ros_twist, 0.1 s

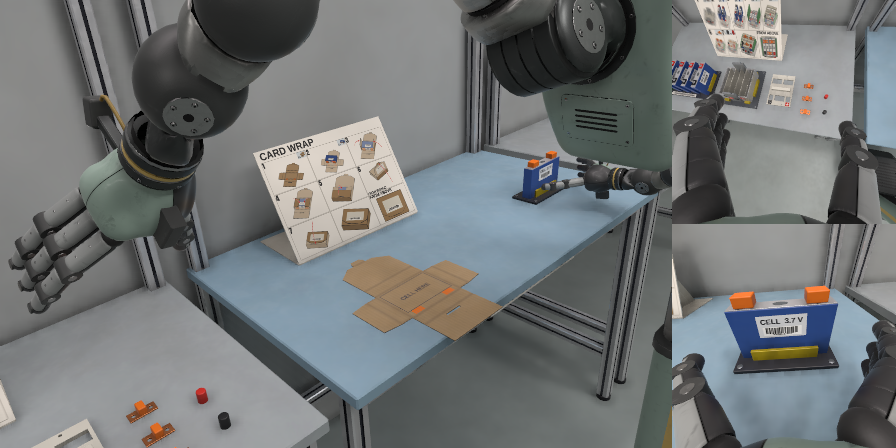R 439 -531 66, 98 0 -18, 0 -100 0, 126, tips 0 -97 130, 23 96 133, 0 96 133, -23 96 133. L 216 741 420, 65 21 -73, 13 -98 -17, 126, tips 0 76 145, 23 -74 147, 0 -74 147, -23 -74 147. Base. Camera -286 848 649, 72 -55 -42, -64 -77 -9

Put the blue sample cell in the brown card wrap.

right_twist: {linear: {x: 0.098, y: 0.004, z: -0.017}, angular: {x: 0.00, y: 0.00, z: 0.00}}
right_gripper: {position: 0.126}
right_thumb: {thumb_x: 0.000, thumb_y: 0.000, thumb_z: 0.000}
right_index: {index_x: 0.000, index_y: 0.000, index_z: 0.000}
right_middle: {middle_x: 0.000, middle_y: 0.000, middle_z: 0.000}
right_ring: {ring_x: 0.000, ring_y: 0.000, ring_z: 0.000}
left_twist: {linear: {x: 0.000, y: 0.000, z: 0.000}, angular: {x: 0.00, y: 0.00, z: 0.00}}
left_gripper: {position: 0.126}
left_thumb: {thumb_x: 0.000, thumb_y: 0.000, thumb_z: 0.000}
left_index: {index_x: 0.000, index_y: 0.000, index_z: 0.000}
left_middle: {middle_x: 0.000, middle_y: 0.000, middle_z: 0.000}
left_ring: {ring_x: 0.000, ring_y: 0.000, ring_z: 0.000}
cmd_vel: {linear: {x: 0.000, y: 0.000}, angular: {z: 0.00}}
